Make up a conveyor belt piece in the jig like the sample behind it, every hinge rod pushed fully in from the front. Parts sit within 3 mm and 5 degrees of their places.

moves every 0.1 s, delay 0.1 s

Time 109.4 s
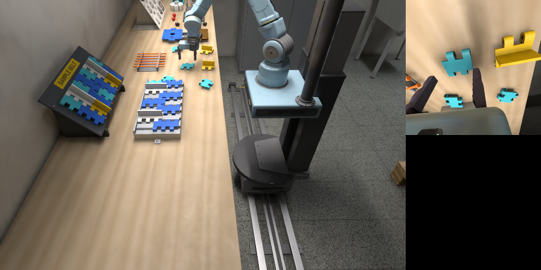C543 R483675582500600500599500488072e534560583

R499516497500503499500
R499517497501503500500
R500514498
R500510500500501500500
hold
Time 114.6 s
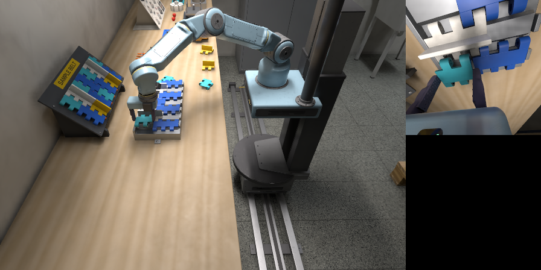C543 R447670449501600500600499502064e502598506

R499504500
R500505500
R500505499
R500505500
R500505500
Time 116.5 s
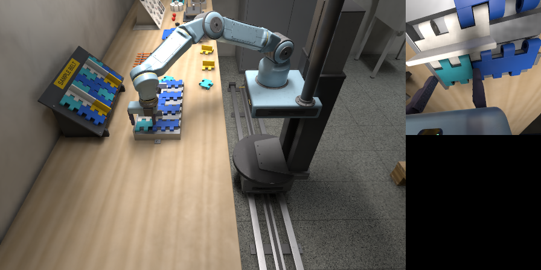C543 R447674448501600501600499502072e501600505

hold
R501498500
R501492500
R501481501
R504473508500501500500
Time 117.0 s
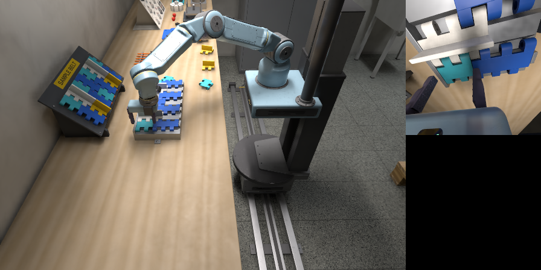C543 R447670449501600501600499502072e502598506

R511470525500507500500
R518475543500512500500
R522485553500516500500
R524495555500518500500
R524500557500520500500
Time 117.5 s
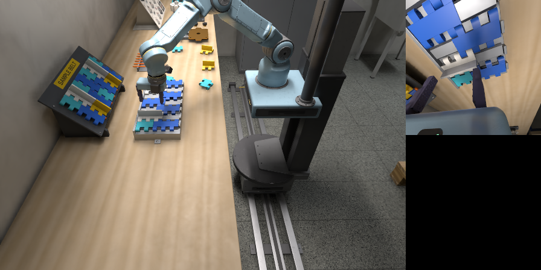C543 R457660471500600501598500479072e510576523

R524500557500521500500
R524500556500522499500
R525500557500523499500
R524500557500523500500
R524500557501524500500
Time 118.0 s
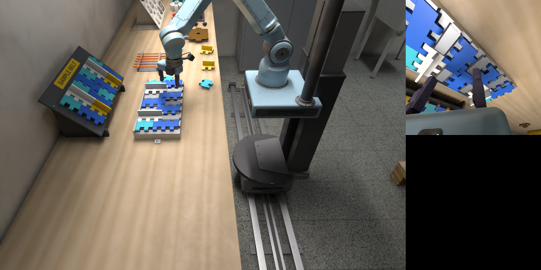C543 R470660502500600500581500441072e524560540

R524500557501524500500
R524500557500524500500
R523500556500524500500
R523500556500524500500
R524500556500523500500
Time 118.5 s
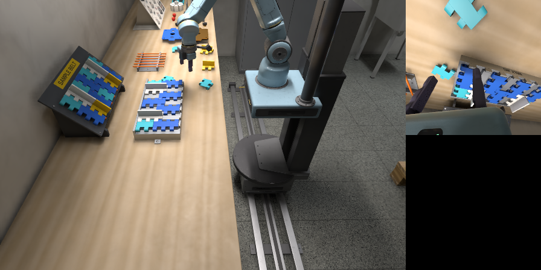C543 R483660533500600500545500411072e538551550

R524500556500522500500
R524500556501522500500
R524500557501521500500
R524501557500519499500
R523505554500517499500
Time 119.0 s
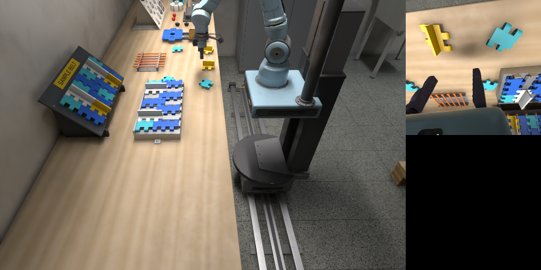C543 R497660564500600500507500400072e549547558

R520516546500514500500
R515525536501511500500
R507526519
R501519505
R500510500500500500500
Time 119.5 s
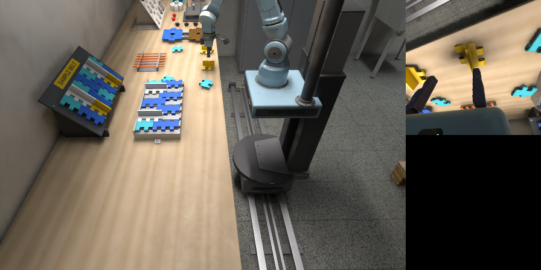C543 R503671579500600500491500400072e544550566

R500503500
hold
hold
hold
R500505500500500500460
R499511500500500500460
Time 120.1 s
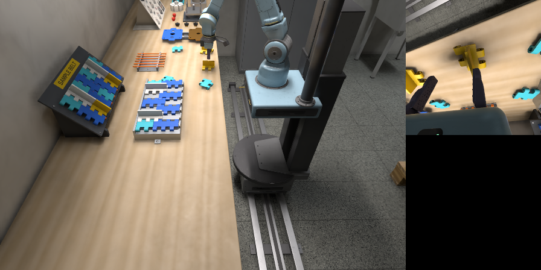C543 R503672579500600500490500400070e543550567

R499517500500500500460
R500518499500500500460
R500515500
R500510500
hold
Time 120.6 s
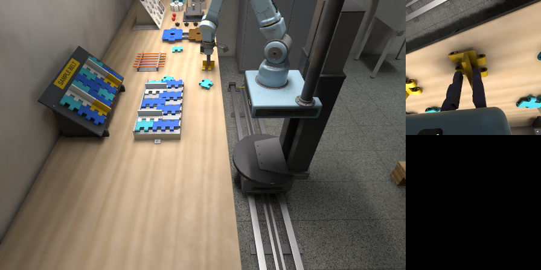C543 R503680579500600500490500400020e535555569

R500501500
hold
hold
R500500500500500501480
hold
R500500500500500500500
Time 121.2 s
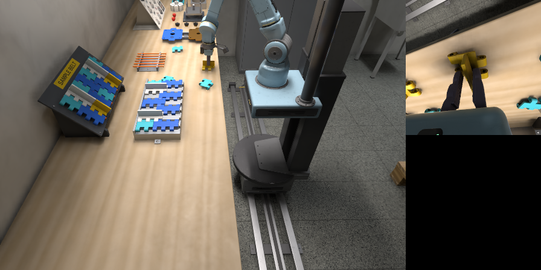C543 R503681579499600500490500400011e535555569

hold
hold
hold
hold
hold
R500485500
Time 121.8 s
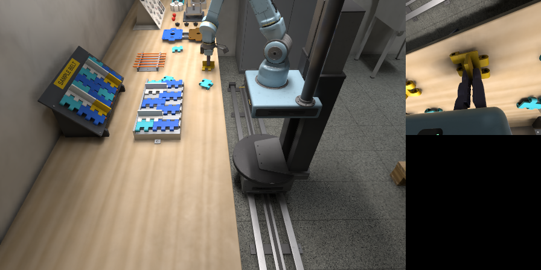C543 R503681579500600500490500400005e535555569

R499470496
R495462481500499500500
R488464464
R484476450500499499500
R482490442500498500500
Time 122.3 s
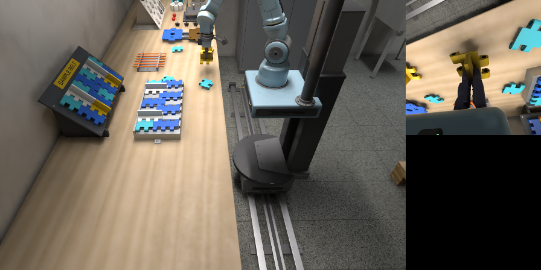C543 R499664565500600501491501400005e547547558

R480498438500498500500
R481500437499498500500e485505481
R480500438499498500500
R480500440500498500500
R481500438500498500500
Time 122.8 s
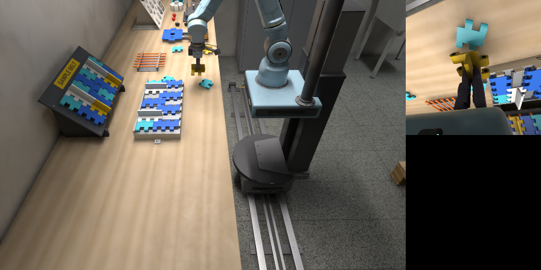C543 R488663532500600501495501400005e539550546

R481500440500498500500
R481499441500498500500
R481499439500498500500
R481500439500498500500
R480500440499498500500
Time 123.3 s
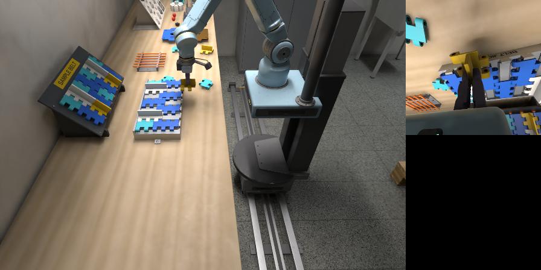C543 R477663499500600502499502400005e529558530

R480500438499498500500
R482499441500498500500
R482500443
R483502448500499500500
R488506463
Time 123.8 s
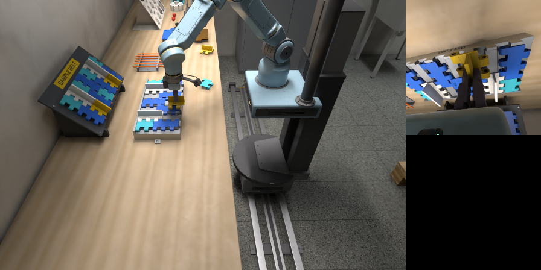C543 R467664467501600502502502400005e520571512

R493509479
R497506492
hold
hold
hold
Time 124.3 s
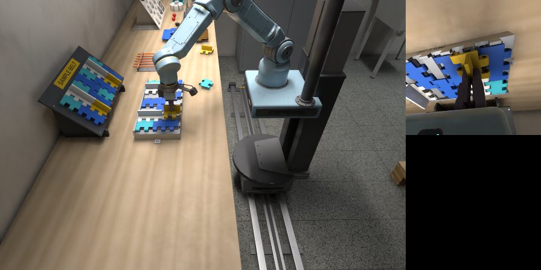C543 R466666461501600502502502400005e518575508

R500500500
R500500500
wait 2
R499500500
R497501500499500501500
R496502500
R496502500498500501500
R497503500
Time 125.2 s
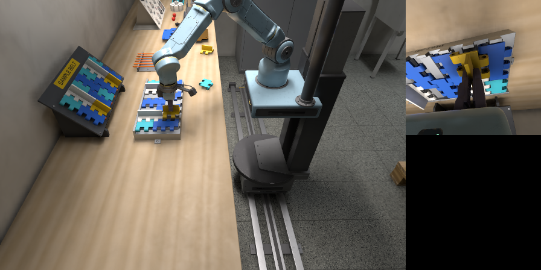C543 R464667461500600500502500400005e517575509

R498504501
R499505500
R500505500
R500505500
R500505500
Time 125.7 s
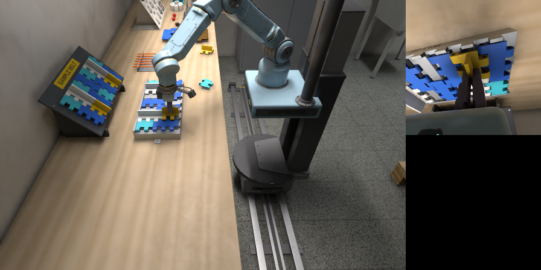C543 R464669461499600499502499400005e516576509

R500504500
R501504500
R500504500
R500504500
R500503500
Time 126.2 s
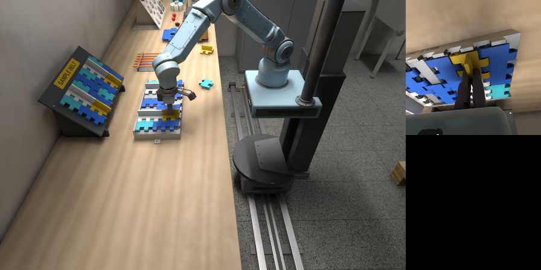C543 R464672461499600499502499400005e516577508

R500502500
hold
hold
R500500500500500500540
R500500500500500500540
R500500500500500500540
